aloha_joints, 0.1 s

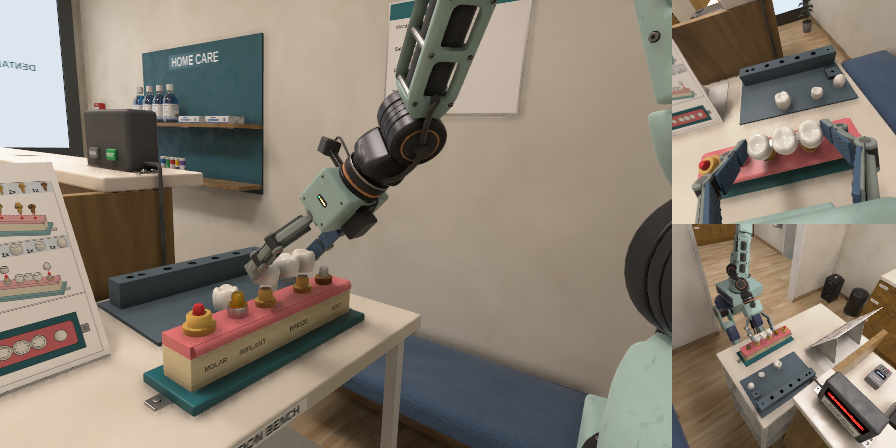R joints -23 14 -57 136 106 27 62, 500 -181 131, 69 -9 -72, -12 -99 0, 116. Torso joints 347. Camera 130 314 315, 49 -85 -20, -86 -50 4
[-0.405, 0.241, -0.993, 2.372, 1.848, 0.475, 1.074, 0.84, 0.347]

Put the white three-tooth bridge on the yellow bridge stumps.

[-0.403, 0.266, -0.989, 2.378, 1.890, 0.494, 1.042, 0.77, 0.347]
